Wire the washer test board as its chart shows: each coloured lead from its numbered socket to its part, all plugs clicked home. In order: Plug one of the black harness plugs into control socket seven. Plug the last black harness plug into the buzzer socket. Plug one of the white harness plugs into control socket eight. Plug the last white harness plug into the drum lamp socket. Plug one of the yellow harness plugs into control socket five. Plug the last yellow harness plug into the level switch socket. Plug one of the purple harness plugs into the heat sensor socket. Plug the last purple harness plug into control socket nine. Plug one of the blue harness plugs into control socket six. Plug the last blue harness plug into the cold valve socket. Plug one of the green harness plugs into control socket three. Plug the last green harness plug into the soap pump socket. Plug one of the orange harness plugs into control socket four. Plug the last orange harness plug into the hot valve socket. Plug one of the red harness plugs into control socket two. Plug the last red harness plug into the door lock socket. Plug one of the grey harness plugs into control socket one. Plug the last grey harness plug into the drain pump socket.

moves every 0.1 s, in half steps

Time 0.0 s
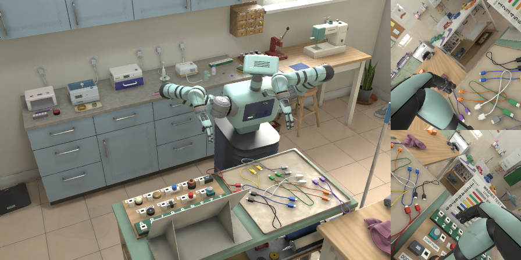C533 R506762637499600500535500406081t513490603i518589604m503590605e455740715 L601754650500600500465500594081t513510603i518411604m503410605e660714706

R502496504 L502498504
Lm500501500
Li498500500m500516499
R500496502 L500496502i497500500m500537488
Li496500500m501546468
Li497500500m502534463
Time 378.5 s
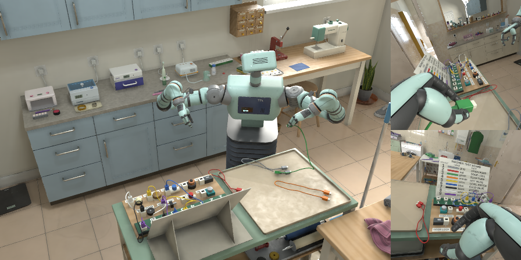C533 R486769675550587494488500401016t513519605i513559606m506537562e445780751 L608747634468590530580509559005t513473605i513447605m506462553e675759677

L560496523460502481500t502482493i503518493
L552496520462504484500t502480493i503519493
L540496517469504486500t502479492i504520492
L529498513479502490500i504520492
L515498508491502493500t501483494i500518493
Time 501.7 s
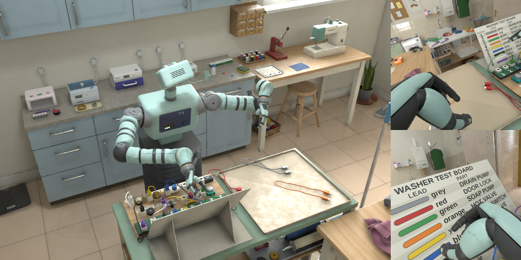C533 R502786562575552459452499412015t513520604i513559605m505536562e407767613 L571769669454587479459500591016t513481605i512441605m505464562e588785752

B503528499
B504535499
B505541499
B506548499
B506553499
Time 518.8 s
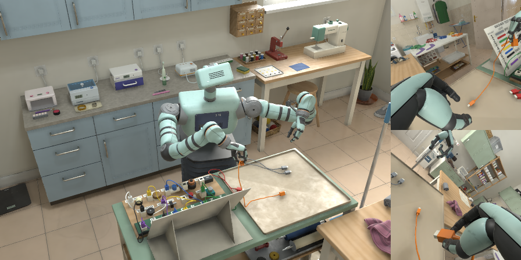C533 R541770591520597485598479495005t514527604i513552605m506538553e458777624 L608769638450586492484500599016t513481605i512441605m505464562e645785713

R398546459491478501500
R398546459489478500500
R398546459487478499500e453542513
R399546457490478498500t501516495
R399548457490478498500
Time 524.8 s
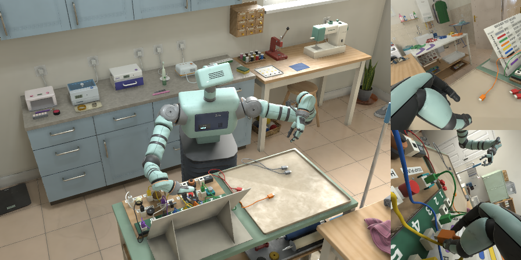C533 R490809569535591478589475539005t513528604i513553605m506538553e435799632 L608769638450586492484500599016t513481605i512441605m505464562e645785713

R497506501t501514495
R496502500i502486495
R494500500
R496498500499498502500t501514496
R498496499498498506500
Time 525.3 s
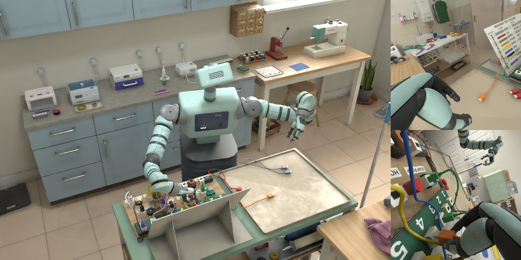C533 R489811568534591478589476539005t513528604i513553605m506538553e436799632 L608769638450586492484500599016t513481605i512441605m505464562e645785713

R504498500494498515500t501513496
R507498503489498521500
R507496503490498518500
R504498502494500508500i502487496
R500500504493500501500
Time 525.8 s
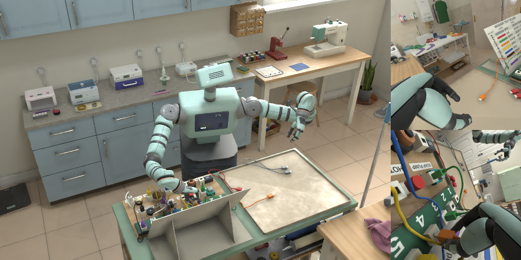C533 R491811568522593472590491542005t513528605i513553605m506538553e437797631 L608769638450586492484500599016t513481605i512441605m505464562e645785713

R497500507487500495500
R493502510482500490500
R492504514480500491500
R493506512480500491500
R493506510484500491500e500538522
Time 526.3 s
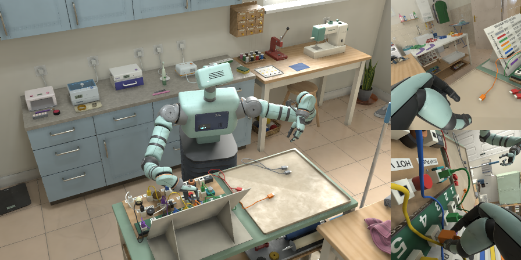C533 R490811570527587459590492543005t512528604i513553605m506538553e433805636 L608769638450586492484500599016t513481605i512441605m505464562e645785713

R495506507492500494500e505524513
hold
hold
hold
R497504501505500493500t503521492i504478492m500499501
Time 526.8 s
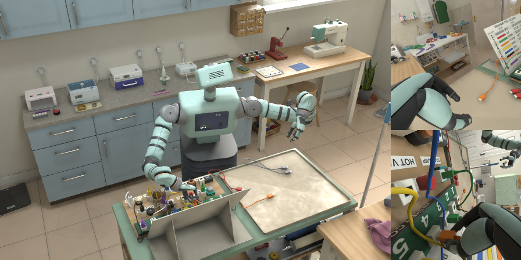C533 R490811571530584454590491543005t512528604i513553606m506538553e433808638 L608769638450586492484500599016t513481605i512441605m505464562e645785713

R496506500508498486500t505531485i506469484
R494508500507498490500t506533483i507467482
R494508498
R496508500i507466481m500501499
R497510501
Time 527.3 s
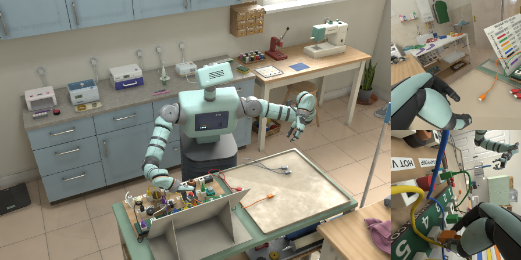C533 R489812571536583457589484544003t511529604i513553606m506538553e433809638 L608769638450586491484500599016t513481605i512441605m505464562e645785713

R497512501
R499514502
R501514498
R500516496
R500516496
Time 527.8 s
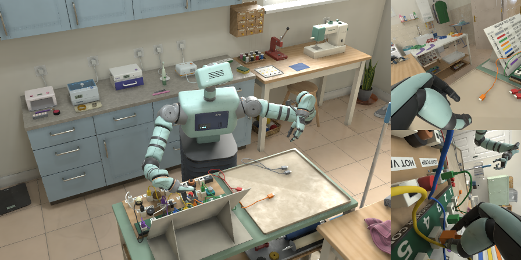C533 R489812571536583457589484544003t510530604i513553606m506538552e433809638 L608769638450586491484500599016t513481605i512441605m505464562e645785713

R498516495
R495518496
R494518498
R494518500
R496518500
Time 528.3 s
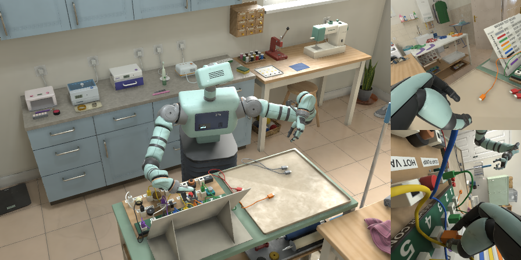C533 R489813571536583457589484544003t509531603i513554606m506538552e433809638 L608769638450586491484500599016t513481605i512441605m505464562e645785713

hold
R499516497
hold
hold
hold
R497512497505500493500
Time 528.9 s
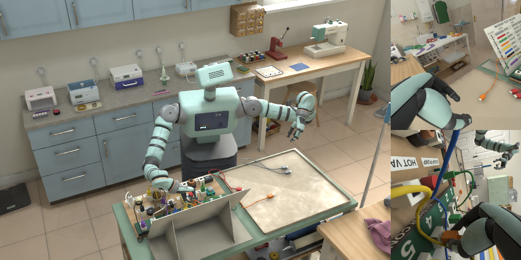C533 R489813571536583457589484544003t509531603i513554606m506538552e433810639 L608769638450586491484500599016t513481605i512441605m505464562e645785713

R496510498508500486500
R495512496505498489500
R495514496
R496514500
R497514501
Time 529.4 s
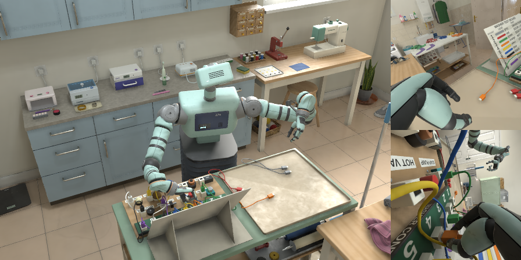C533 R489813571543581459587476543002t509531603i512555606m506538552e433811639 L608769638450586491484500599016t513481605i512441605m505464562e645785713

R499516502
R502516501
R503516499
R503516497
R500516494
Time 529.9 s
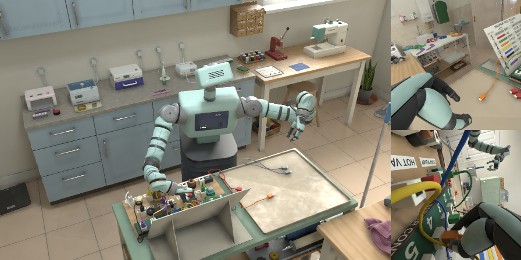C533 R489814571542581459587476543002t508531603i513554606m506538552e433811639 L608769638450586491484500599016t513481605i512441605m505464562e645785713

R498514495
R495514496502500501500
R493516497
R492516499
R493516501
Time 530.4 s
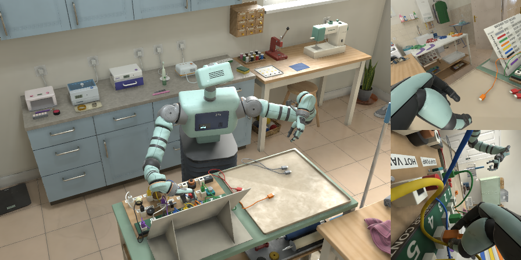C533 R489815570543581460587476543001t507533602i513556606m506538552e433811639 L608769638450586491484500599016t513481605i512441605m505464562e645785713

R497516503
R499516502
R498514499
R497514497
hold
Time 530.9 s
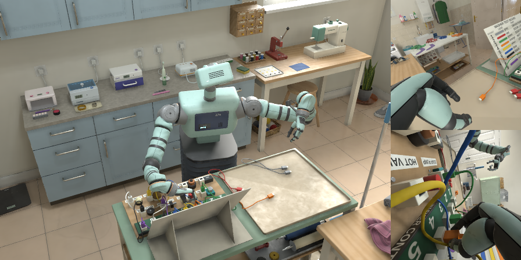C533 R489815571543581460587476543001t506533602i513556606m506538552e433811640 L608769638450586491484500599016t513481605i512441605m505464562e645785713

hold
hold
R498504499t510522490i506469486
R499494502t508516494i504474490
R498492504t508512496i504478492
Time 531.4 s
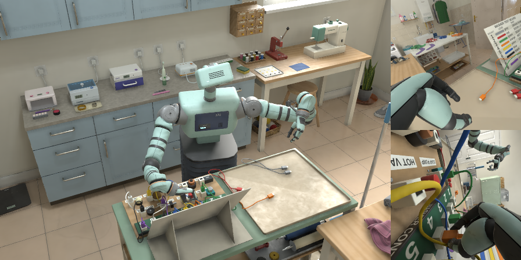C533 R489814570542581460587476543002t508532603i515555606m506538552e433811639 L608769638450586492484500599016t513481605i512441605m505464562e645785713

R498492504t507510497i502482494
Rt505508498i499484495
Rt504507498i499486495
Rt504507498i500487496
Rt504507499i501488497
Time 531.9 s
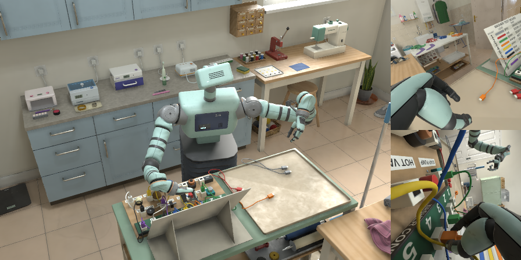C533 R489814571542582460587476543004t509529604i512554606m506538552e433811639 L608769638450586492484500599016t513481605i512441605m505464562e645785713

Ri502489497m500500501
Rt504503499i501493498m500499502
Rt504496500i500499499m500497504
Rt504491500i500504499m500500506
Rt503491500i500504499m500500505
Ri500504499
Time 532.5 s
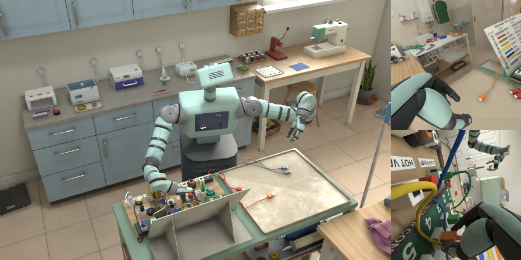C533 R489814571542581460587476543013t513522604i513558605m506537558e433811639 L608769638450586492484500599016t513481605i512441605m505464562e645785713

R497498501t500498500i500502500m499500502
Rm499500503
Rm500500502
Ri500499500m500500502
R498494504
R492474514502502501500
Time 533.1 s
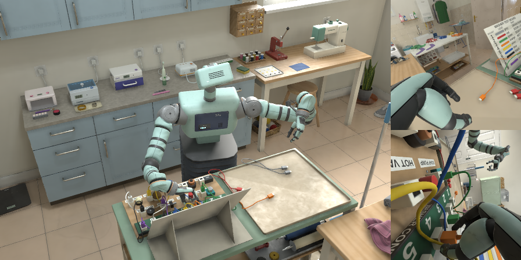C533 R489813571542581460587476543016t513520604i513560605m505536562e433811639 L608769638450586492484500599016t513481605i512441605m505464562e645785713

R485450526504504502500
R491426542509510504500
R505410554517518507500e469466491
R528402562525526508500e477452482
R548404561531532509500e488436473
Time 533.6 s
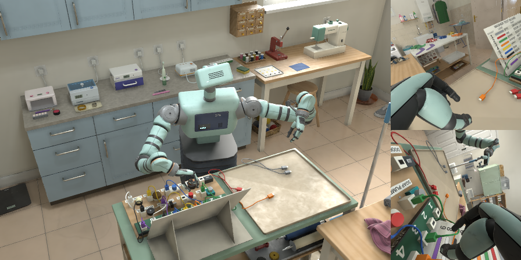C533 R490793582532588465593477527016t513520604i513559605m505536562e424803638 L608769638450586492484500599016t513481605i512441605m505464562e645785713

R565418556535536508500e505430467
R576434547538538507500
R583450540540538504500
R586464532539538501500
R589474525538538499500
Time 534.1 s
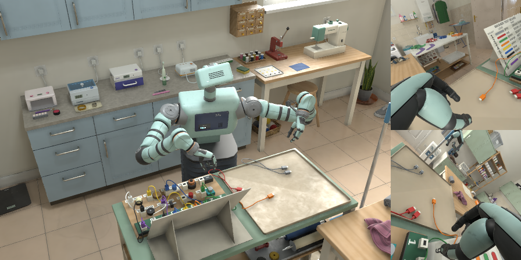C533 R508779594517598487598481489016t513520604i513559605m505536562e430784629 L608769638450586492484500599016t513481605i512441605m505464562e645785713

R593480522539538495500e565468475
R594488518538536492500e571480480
R596494514539536490500e569486486
R596496514538538488500e567492489
R593498516535538484500
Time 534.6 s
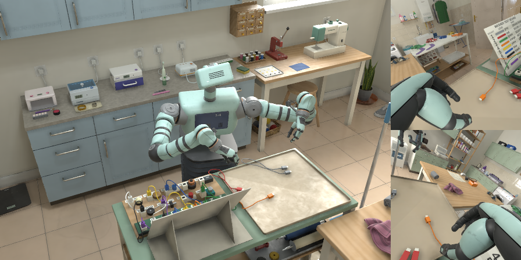C533 R537776600524595519584489447016t513520604i513559605m505536562e448777624 L608769638450586492484500599016t513481605i512441605m505464562e645785713

R593498516534536482500
R593498516533536479500
R591500515530536476500
R589500516529534473500
R584500516527532472500
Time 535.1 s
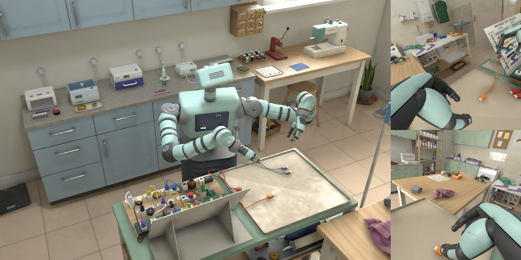C533 R563776605550579535561496421016t513520604i513559605m505536562e463778624 L608769638450586492484500599016t513481605i512441605m505464562e645784713

R574502516522530474500
R557502513516524478500
R542500509511518483500
R522498505
hold
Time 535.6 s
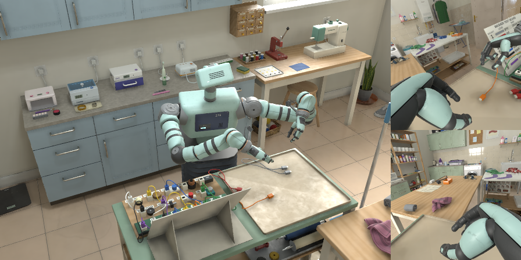C533 R578776607568565534544500410016t513520604i513559605m505536562e472782626 L608769638450586492484500599016t513481605i512441605m505464562e645784713

R498496504499500497500
R497496503
hold
B500499500
B496491500
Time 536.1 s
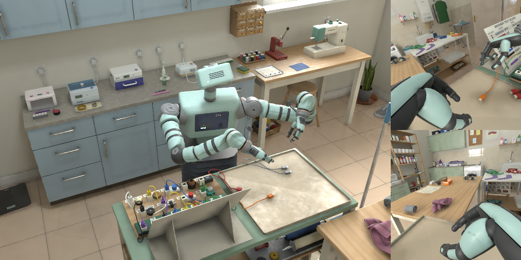C533 R578776607569564534544499410016t513520604i513559605m505536562e472783626 L608769638450586492484500599016t513481605i512441605m505464562e645784713

B490478500
B487469500
B487469500
B491478500
hold
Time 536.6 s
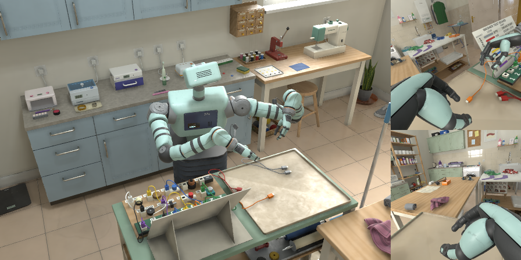C533 R561775611570563533544499410016t513520604i513559605m505536562e458783630 L591768642451587491484501599016t513481605i512441605m505464562e631784717

hold
hold
hold
hold
hold
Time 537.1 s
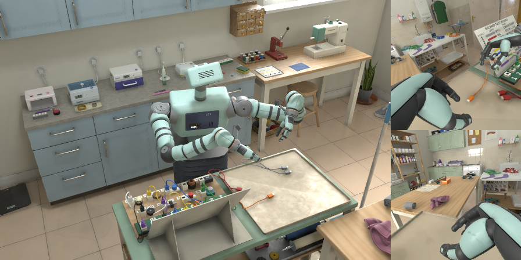C533 R565776610569564534544500410016t513520604i513559605m505536562e458783630 L595770641450586492484500599016t513481605i512441605m505464562e631784717

hold
hold
hold
hold
R495518491
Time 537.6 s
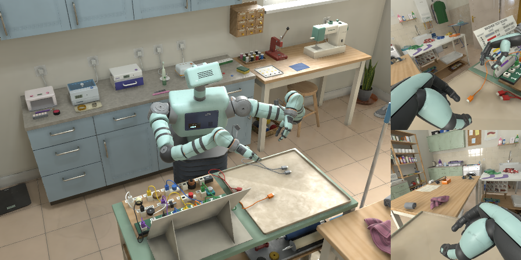C533 R564776610569564534544499410016t513520604i513559605m505536562e458783630 L594769641450586492484500599016t513481605i512441605m505464562e631785717

R499544478
R503568462
R507582453
R507594448
R506600450498502499500
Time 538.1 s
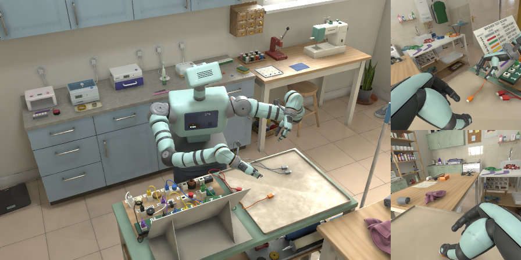C533 R566796600569564534545500411016t513520604i513559605m505536562e460792633 L594769641450586492484500599016t513481605i512441605m505464562e631785717

R512596462
R516588477
R518572493
R517550505
R510524507
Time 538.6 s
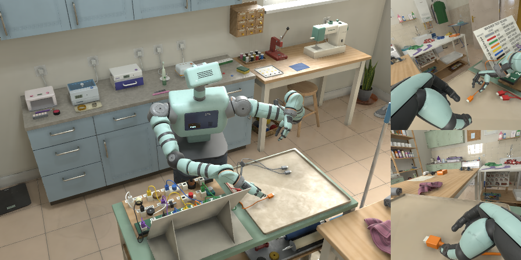C533 R570817594569564534544499410016t513520604i513559605m505536562e466799638 L594769641450586492484500599016t513481605i512441605m505464562e631784717

R500506504
hold
hold
hold
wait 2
R497494503
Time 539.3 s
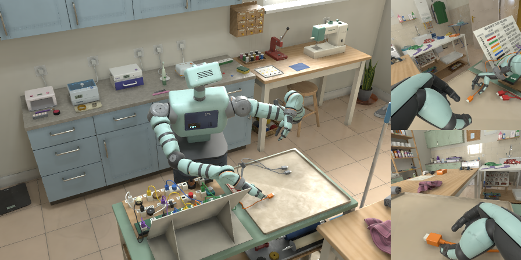C533 R571819594569564533544499410016t513520604i513559605m505536562e467800639 L594769641450586492484500599016t513481605i512441605m505464562e631784717

hold
hold
hold
R507504503501498498500
R518514503502496496500
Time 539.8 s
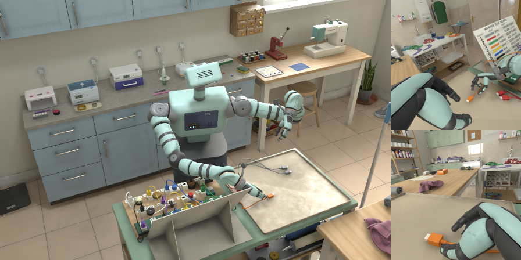C533 R573820594569563534545499411016t513520604i513559605m505536562e468800639 L594769641450586492484500599016t513481605i512441605m505464562e631784717

R523518503500496496500
R522516505500498496500
R519514510502498496500e528488510
R517514511e524486506
R511510509e517488505
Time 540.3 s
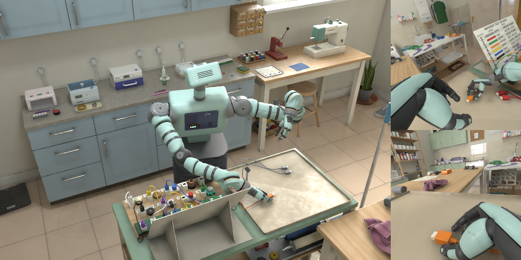C533 R579826596570561537547499412016t513520604i513559605m505536562e475798642 L594769641450586492484500599016t513481605i512441605m505464562e631784717

R506506507e514492504
R501500507e509494504
hold
Rt498499500
R498498504t499502500i500498500
Rt499504500i500496500
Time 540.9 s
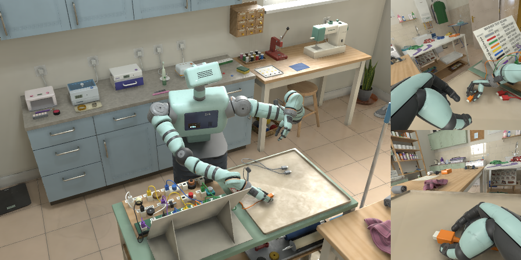C533 R580826596570561537547499412015t514520604i513559605m505536562e476796642 L594769641450586492484500599016t513481605i512441605m505464562e631785717

Ri500496500
Rt499504500i500496500
Rt499504500i500495500
hold
Rt498504500i500495500
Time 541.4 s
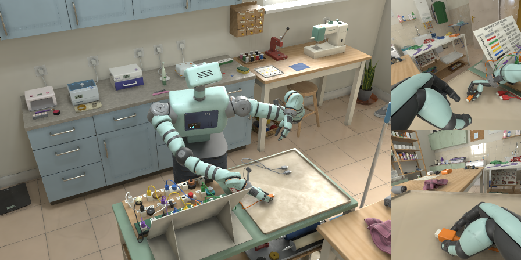C533 R580826596570561537547498412008t514525605i513554606m505536562e477796642 L594769641450586492484500599016t513481605i512441605m505464562e631784717

Rt499501500i500498500
Rt499505498i500494498m500500499
Rt499510497i501490496m500500497
Rt500512496i502488496
R496494505m500500497
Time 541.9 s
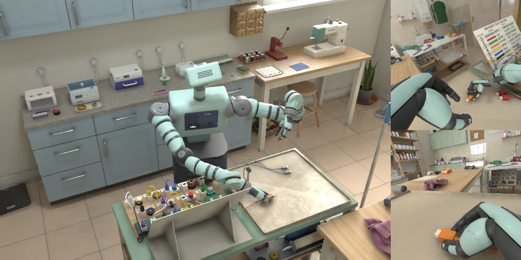C533 R580826596570561537547498412006t514526604i513552605m505537560e477796642 L594769641450586492484500599016t513481605i512441605m505464562e631784716

R497486503m500500497
R497476503t499508498i500492498e494482489
R496468505t500504499i500495499m500500497
R494464504
R496466505
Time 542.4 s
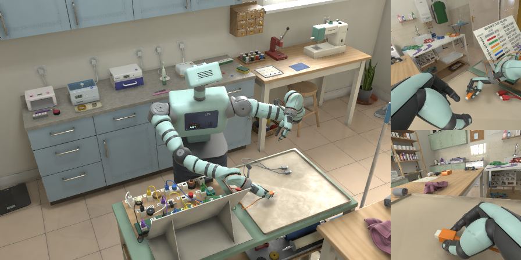C533 R580821596570561537547499412006t513526604i513553606m505537556e474793639 L594769641450586492484500599016t513481605i512441605m505464562e631784716

R497478503
hold
hold
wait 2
R496496505
hold
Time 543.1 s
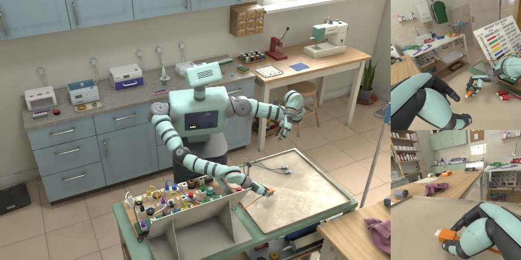C533 R580818596570561537547499412006t513526604i513553606m505537555e474792639 L594769641450586492484500599016t513481605i512441605m505464562e631784716

hold
hold
R496470505t502506499i501493498
R493442506497500501500t502508498i501492497m500501499
R488416503497498503500i501491497m500501498
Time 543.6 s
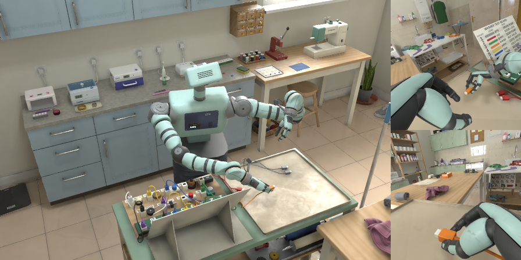C533 R580813597570562536547498412006t514526604i513552605m505537555e472790637 L594769641450586492484500599016t513481605i512441605m505464562e631784716

R485398505497494503500t501511497i501490497
R480386507495492507500t500510497i501491497
R473380508493490510500t500512497i501489497m500500499
R468380508491488511500t501514496i502487496
R464380509491486511500t501515495i502485495e492422492
